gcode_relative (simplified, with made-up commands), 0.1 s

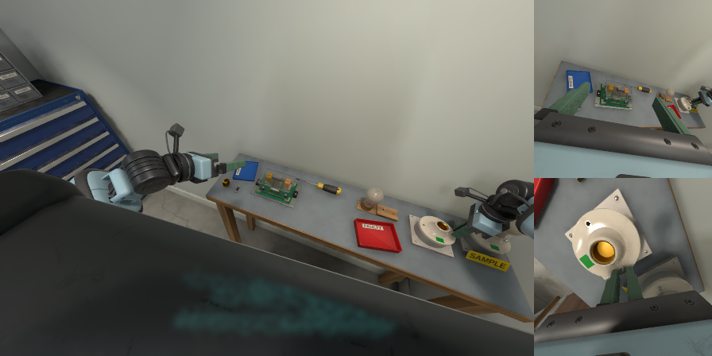R 514 -520 69, -1 0 -100, 90 -44 -1, 13. L 419 246 280, 80 -39 -44, -30 -91 27, 110. Base. Camera 84 22 640, 63 19 -75, 29 -96 0

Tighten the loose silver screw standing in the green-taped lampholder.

T1 G91 G1 X0.8 Y-0.5 Z-1.3 A0.2 B0.2 C11.7 S12.6
